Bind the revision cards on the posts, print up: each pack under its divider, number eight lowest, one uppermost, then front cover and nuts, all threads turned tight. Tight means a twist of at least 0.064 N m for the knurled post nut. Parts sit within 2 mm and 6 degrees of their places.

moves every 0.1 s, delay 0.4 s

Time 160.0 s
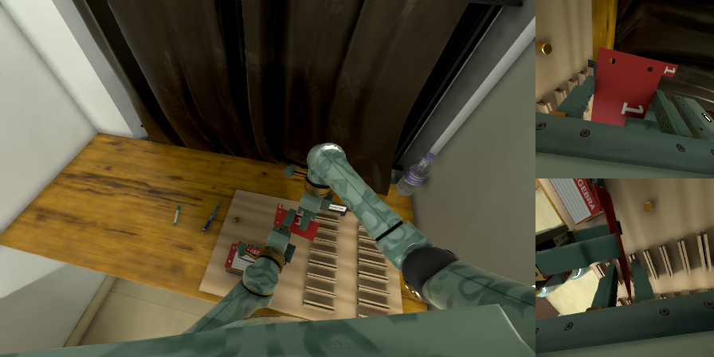C553 R528655325487595472540531586020e572604278 L519657330540530587513405527076e450615233

R520488512503498499500 L487509493486498505500
R527502521506496498500 L486512492483498506500
R532516528508495497500 L485513491482498506500
R535524533509494497500 L484513490481497506500
R537527535510493496500 L484512490481497506500
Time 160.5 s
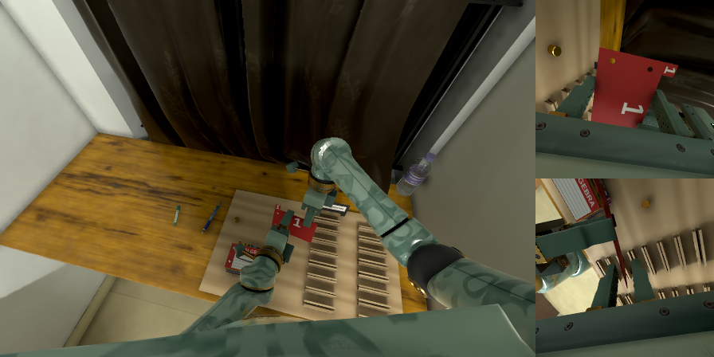C553 R532650327488596473539530587020e576602280 L516659329537541583515409538076e446615233

R538528535511493496500 L485511490481497505500
R537527535511493496500 L484511490482497505500
R532523530510494496500 L484510490482497506500
R525517524509495497500 L484510489482497506500
R515510515 L484510489482497506500
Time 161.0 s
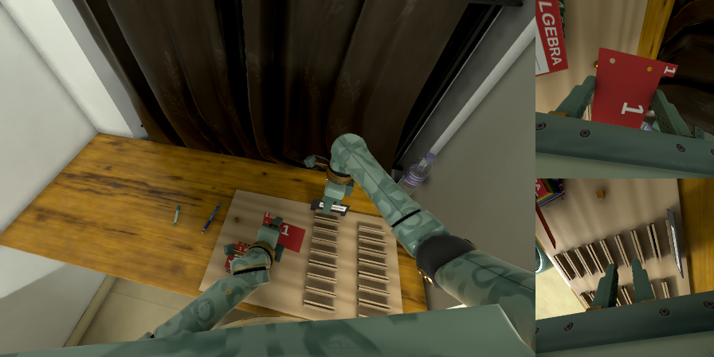C553 R550660343495599486531515594020e579599283 L508666324527570566522429566076e441615237

R507505506503499499500 L483510489482497506500
R502501502 L483509489481497506500
L483509489482497507500
L484509489482497507500
R500500500 L484509489482497506500
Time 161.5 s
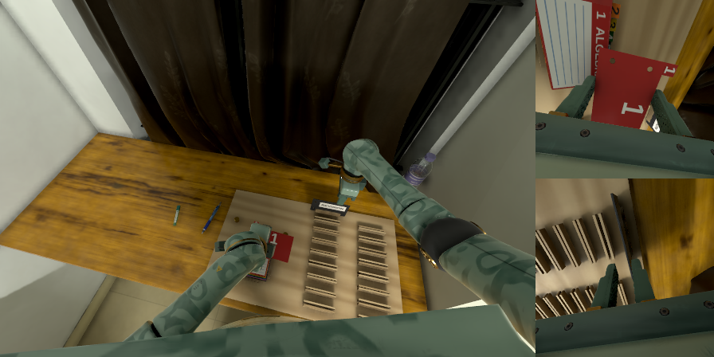C553 R563669355499600499523501597020e579596288 L499671318516590540525457587076e445614240

L487508490485498505500e507497514
L490508493489498504500
L493506496493499502500
L497503498
hold
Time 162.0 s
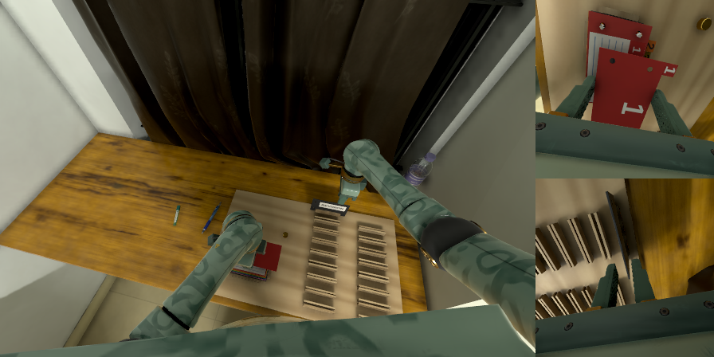C553 R563670356500600500523500597020e580596288 L490676312504600509523491597076e451613246

L500500499500500501500
L500500500
hold
L499500500
R499503499 L496500500501500500500
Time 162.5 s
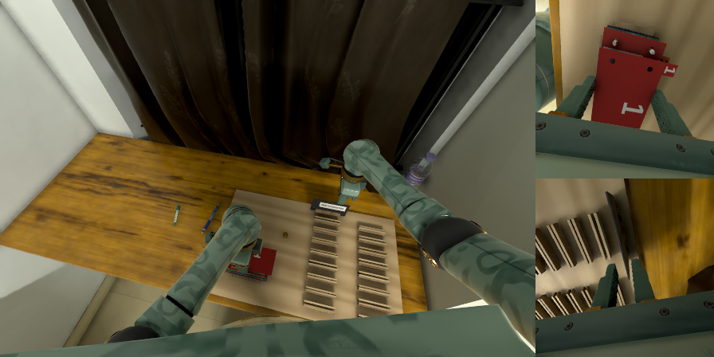C553 R563669356500600500523500597020e580596288 L488679311501600500522499598076e451612248

R499508499 L492500501
R499516499 L490501501
R499523499 L490502501
R499525499 L494503501501500500500
R500522500 L498505501
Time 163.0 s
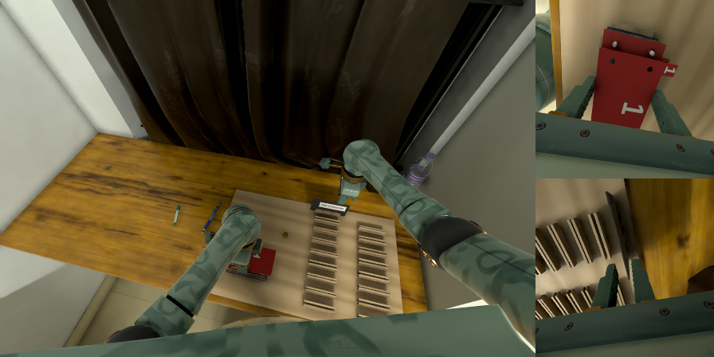C553 R563671356500600500523500597020e579596288 L487679311501600501522499598076e450612248

R500514500 L500507500
R500507500 L500507499
L500504499
R500501499
R500500499
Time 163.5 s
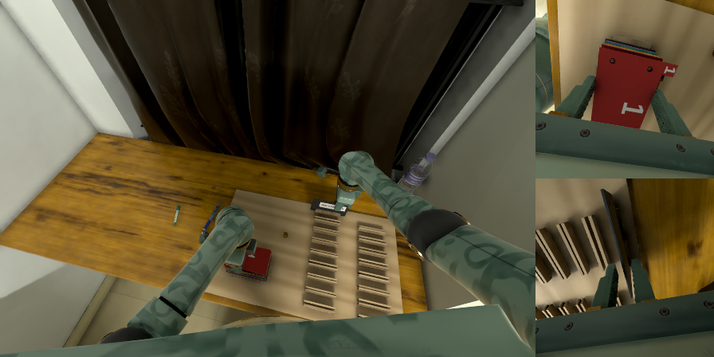C553 R563682355500600500523500597020e572594292 L484681311501600502522498598076e448612248

R500500499500500500480
R500499500
hold
hold
L500500500500500500516
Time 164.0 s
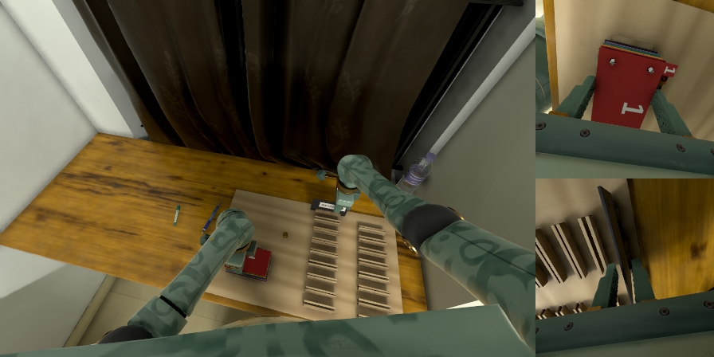C553 R563683355500600500523500597020e572593292 L484682311501600502522498598076e448612248

hold
hold
hold
R500499500 L500499500
R500493499 L500495500
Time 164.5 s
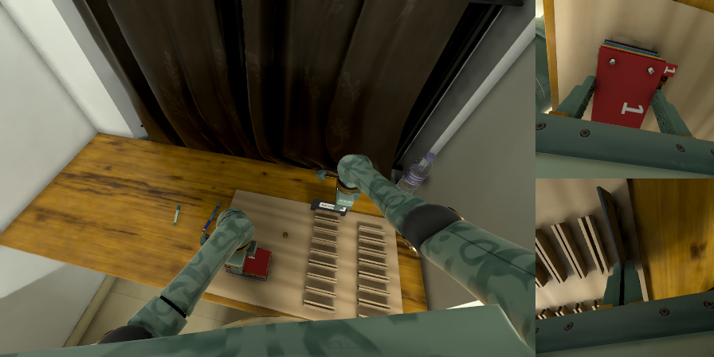C553 R563683355500600500523500597002e572593292 L484683311501600502522498598079e448612248

R500485500 L502491500502501499500
R500472499 L506487502506501498500
R499460499 L510484504510501497500
R499453498 L513485505514502495500
R496453496498501501500 L516487506517503494505
R490463490496502501500 L517489507518503494500
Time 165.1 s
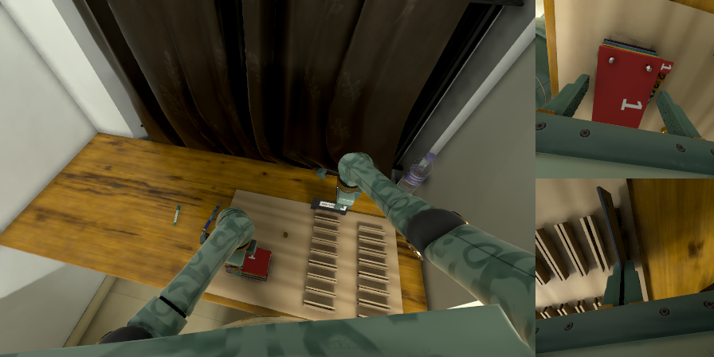C553 R563679355500600500523500597002e576595289 L484680311502600504523496597092e448613246

R483475485495502502500 L517489507518503494500
R478487481494503502500 L517488507518503493500
R476495480494504502500 L517488506518503493500
R475499479494504502500 L517488506518503493500
R476500479494504502500 L517487506518503494500
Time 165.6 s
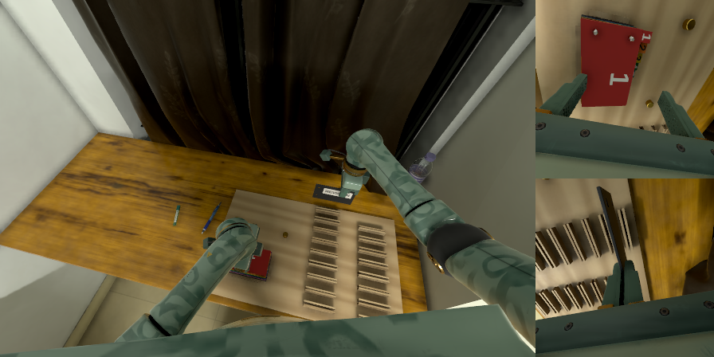C553 R560657352499600498525503597002e582597284 L492673315511594531525467591097e442614239

R476500479494504502500 L517487506518503494500
R477499479493504502500 L517487506518503494500
R476499479493504503500 L517487505518502493500
R476500480494504503500 L517486505518502493500
R476500480494504502500 L517486505518503494500
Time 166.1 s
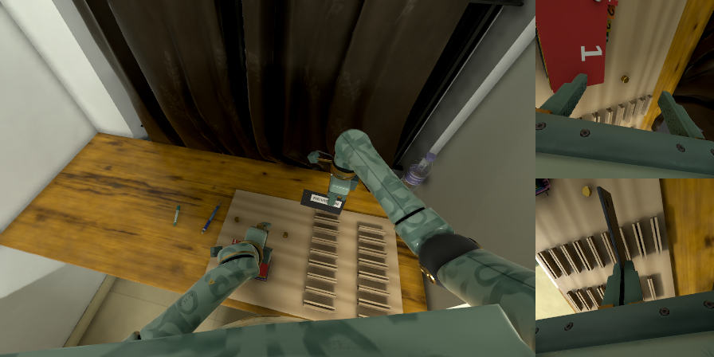C553 R547655342495599487531513594002e577601281 L501666318524577559524436573097e437615234

R477499479494504502500 L516485505518503494500
R479499481495503502500 L515486504517503494500
R482499485496503502500 L514487503516502495500
R489499491497502501500 L510491502511502496500
R495500495 L506495500506501498500
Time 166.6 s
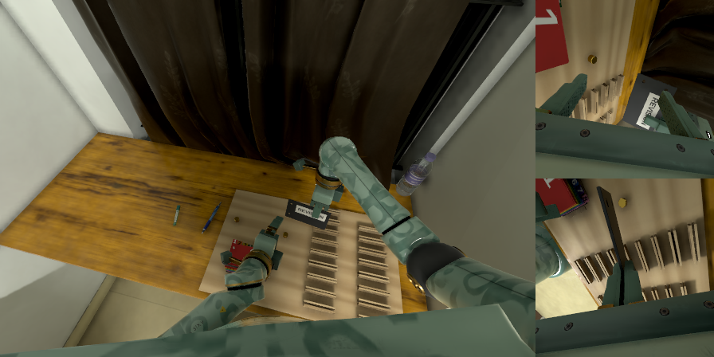C553 R534655331490597477537525589002e573604278 L510659322535550579518414547097e440615229

hold
L500499500501500500500
hold
hold
hold
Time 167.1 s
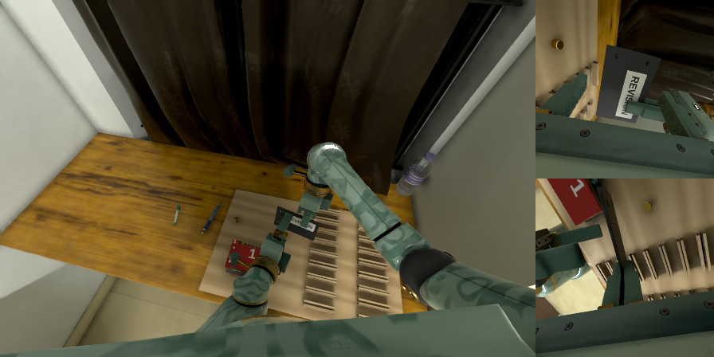C553 R528655325487595472540531586002e571605277 L516654323540531586512405528097e448615223

Le497500503
Le492501508
L500500501e490501511
L502501504
L505502509
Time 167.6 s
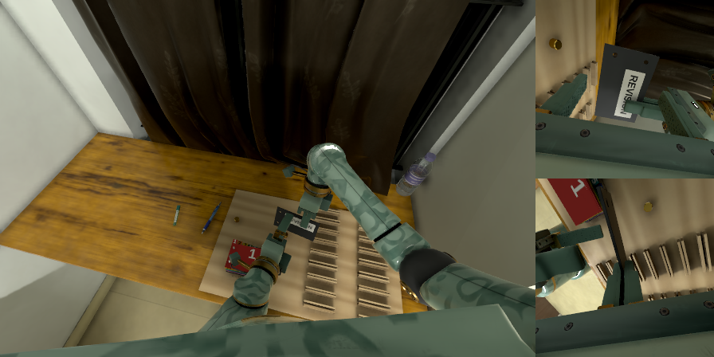C553 R528655325487595472540531586002e571605277 L516654323540531586512405528097e448615224

L508504513500501500500
L508506515
L506505511
L503502506
hold
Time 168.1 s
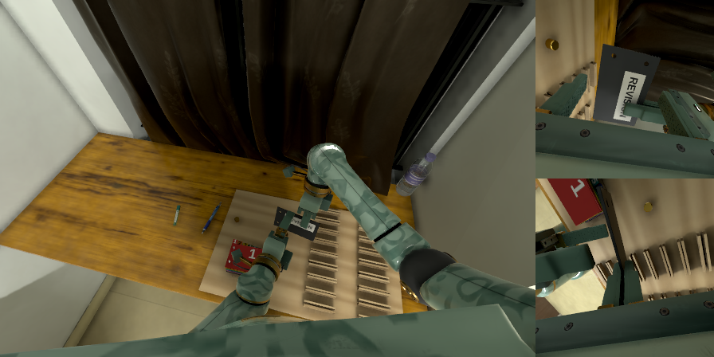C553 R528655325487595472540531586002e571605277 L518655327541530586513405528097e447615230

hold
hold
L500500500500500500476
hold
hold
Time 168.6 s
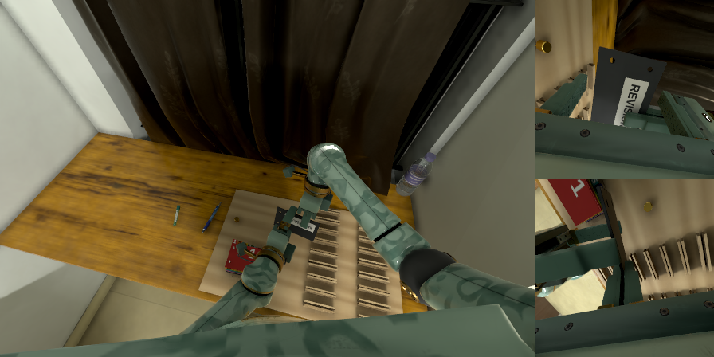C553 R528655325487595472540531586002e571605277 L519657330541531586513405528097e450615233

hold
R500499500500500500518
hold
hold
hold
hold
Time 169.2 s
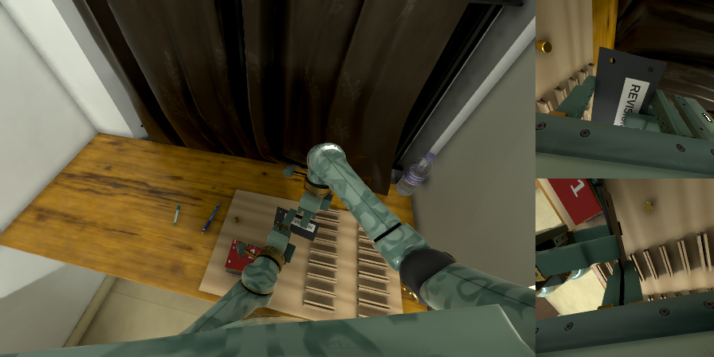C553 R528655325487595472540531586013e571605277 L519657330541531586513405528076e450615233

R502496500 L498501499499500501500
R505490501 L496502498496499502500
R512485499501499500500 L492505497492498503500
R520482497502498499500 L488508494488498504500
R530488492504497498500e534497491 L486510492484498505500
R539499485508495497500e540500478 L485512491482497506500
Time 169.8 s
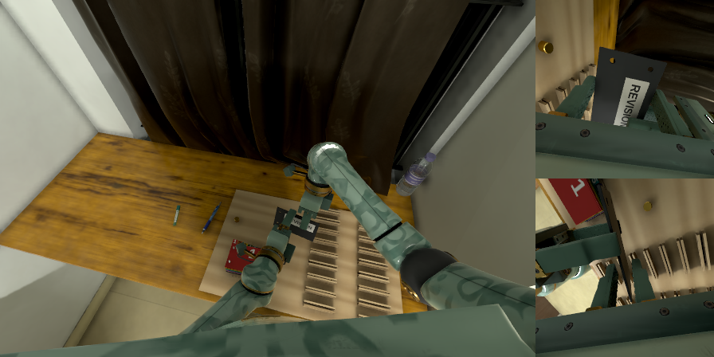C553 R529653325487595472540531586020e572604277 L519657329540533585514406530076e449615233

R546508480510493497500e538504464 L484513490481497506500
R549511478511492496500e535504457 L484512489482497506500
R548511478511492496500e533501455 L484511490482498506500
R546510479510493496500e531497455 L484511490482498506500
R537508483508494497500 L484510490481497506500
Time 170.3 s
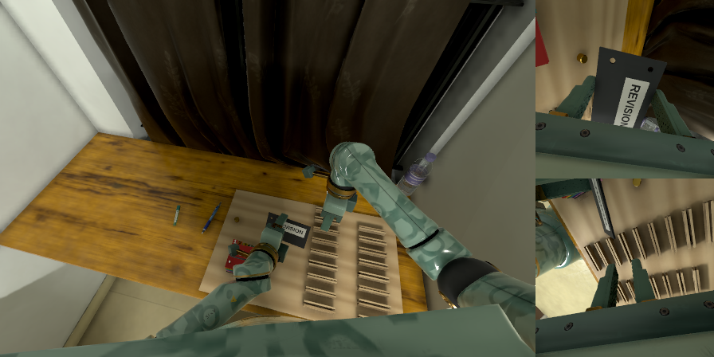C553 R547650320492598483534519592020e589604268 L511663325532560574520420556076e442615236

R525505489506496498500 L484510489481496506500
R513503495503498498500 L483510490482497506500
R505501498 L483510490482497506500
L483510490482497506500
L484509489482497506500
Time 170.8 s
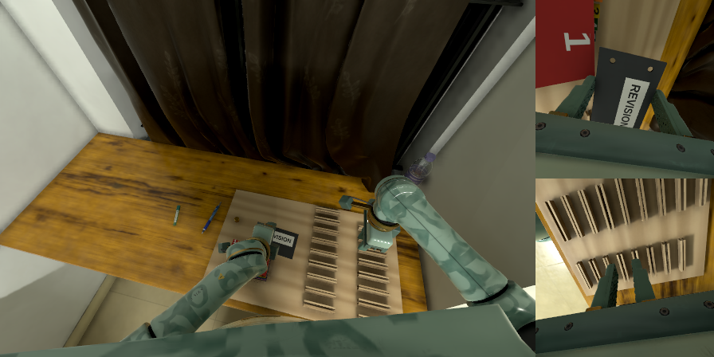C553 R568654310499600499523501597020e604603248 L502669320520584550525446580076e441614240

L484509489482497507500
L483509489482497507500
L485508490484497506500
L488508491487498504500
L492507494492498503500
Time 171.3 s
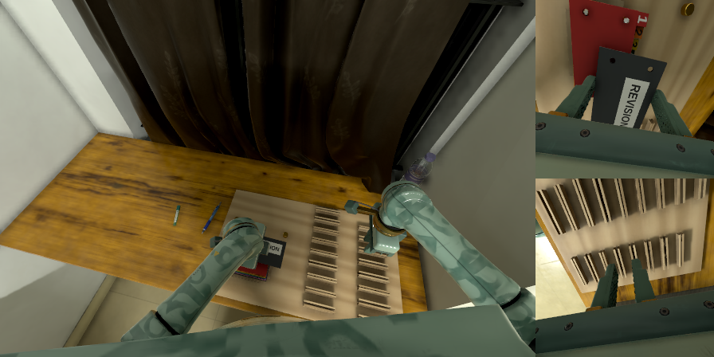C553 R569655310500600500523500597020e605602247 L494674314508597521525478594076e447613244

L496504498496499502500e499498507
L499502499
hold
hold
L499499500
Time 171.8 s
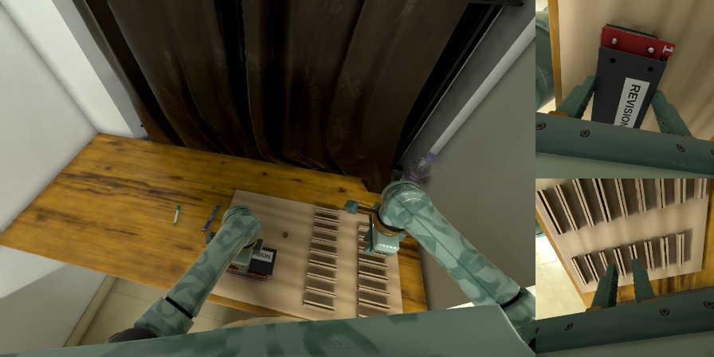C553 R569655310500600500523500597020e605602247 L488678311501600501522499598076e451612249

L496500501
L492500501
L490500501
L490501501
L494503501
R500500500 L497505500
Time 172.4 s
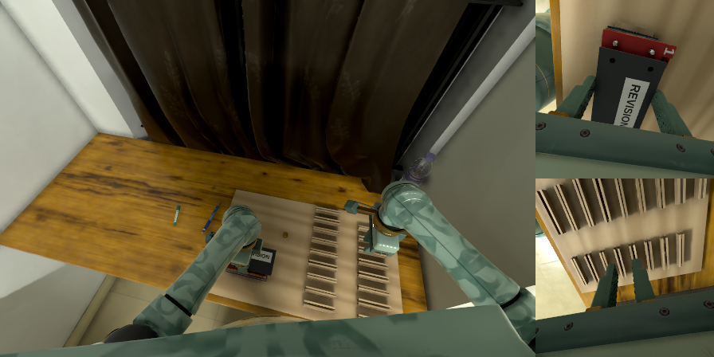C553 R569655310500600500523500597020e605602247 L487679311501600500522499598076e449612249

L499507500
L500507500
L500504500
L500501500500500499516
hold
